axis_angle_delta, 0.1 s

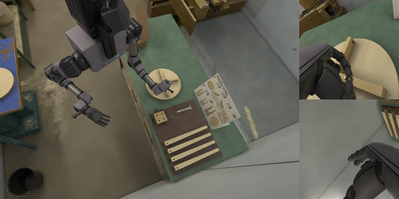R 310 -285 1374, 53 17 83, 81 18 -56, 96, tips 15 -12 123, 26 105 124, 5 106 125, -16 106 122, -40 102 103. L 331 367 967, 1 -5 -100, 32 -95 5, 1, tips 15 -35 107, 22 -56 110, 5 -45 63, -12 -42 56, -28 -40 51. Base. Camera 717 -311 2409, -26 31 -92, 67 74 5

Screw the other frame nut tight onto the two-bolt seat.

right position: 0.0 0.0 0.0; thumb: 0.0 0.0 0.0; ring: 0.0 0.0 0.0
left position: -3.1 1.6 -0.4; rotation: 0.13 0.04 0.99 15.6; gripper: 0.0; thumb: 0.1 -0.7 -0.3; index: -0.1 0.7 -0.4; middle: 0.0 0.1 0.1; ring: 0.0 0.0 0.0; little: 0.0 0.1 0.1
base: 0.0 0.0 0.0
